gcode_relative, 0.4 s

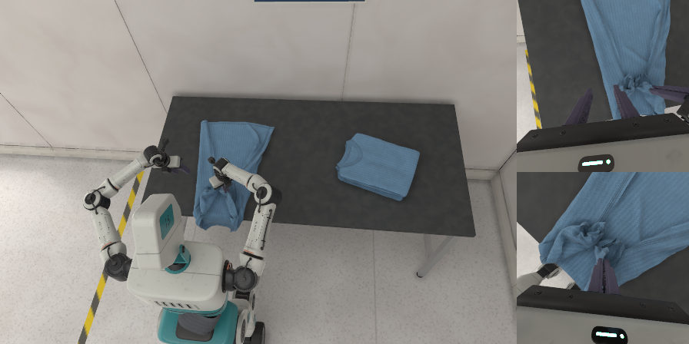R 542 -47 875, 9 11 -99, 62 -78 -3, 3. L 576 158 971, 26 -18 -95, -1 -98 18, 51. Base. Camera -326 -461 2553, 50 14 -86, 11 -99 -9

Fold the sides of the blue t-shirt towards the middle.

T1 G91 G1 X-20.4 Y28.4 Z-3.7 A1.9 B-0.9 C6.6 S0.0
